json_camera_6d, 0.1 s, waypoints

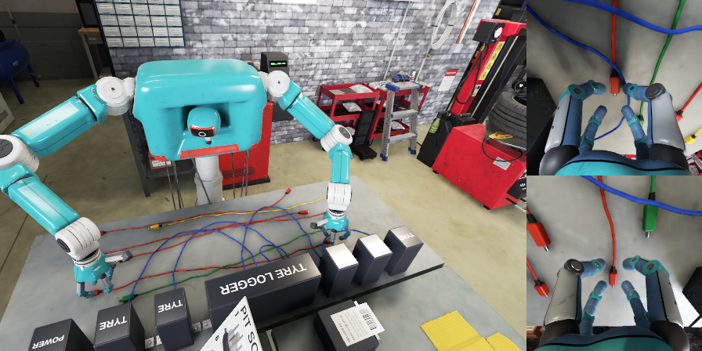R -471 318 755, -12 81 58, -43 48 -76, 36, tips 0 -25 123, 25 0 123, 0 25 123, -25 0 123. L 260 221 962, 10 76 64, -93 -17 34, 37, tips 0 25 123, 25 0 123, 0 -25 123, -25 0 123. Base. Camera 1591, 6 -80 -60
{"right": {"position": [-0.471, 0.318, 0.755], "rotation": [0.895, 0.341, -0.288, -0.430, 0.485, -0.761], "gripper": 0.036, "thumb": [0.000, -0.025, 0.123], "index": [0.025, 0.000, 0.123], "middle": [0.000, 0.025, 0.123], "ring": [-0.025, 0.000, 0.123]}, "left": {"position": [0.260, 0.221, 0.962], "rotation": [-0.366, 0.626, -0.688, -0.926, -0.168, 0.339], "gripper": 0.037, "thumb": [0.000, 0.025, 0.123], "index": [0.025, 0.000, 0.123], "middle": [0.000, -0.025, 0.123], "ring": [-0.025, 0.000, 0.123]}, "base": [0.000, 0.000, 0.000]}

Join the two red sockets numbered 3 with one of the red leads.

{"right": {"position": [-0.477, 0.330, 0.763], "rotation": [0.887, 0.351, -0.300, -0.446, 0.480, -0.755], "gripper": 0.036, "thumb": [0.000, -0.025, 0.123], "index": [0.026, 0.000, 0.123], "middle": [0.000, 0.024, 0.123], "ring": [-0.027, 0.000, 0.123]}, "left": {"position": [0.235, 0.241, 0.964], "rotation": [-0.363, 0.630, -0.686, -0.926, -0.162, 0.341], "gripper": 0.037, "thumb": [0.000, 0.026, 0.123], "index": [0.025, 0.000, 0.123], "middle": [0.000, -0.025, 0.123], "ring": [-0.025, 0.000, 0.123]}, "base": [0.000, 0.000, -0.001]}
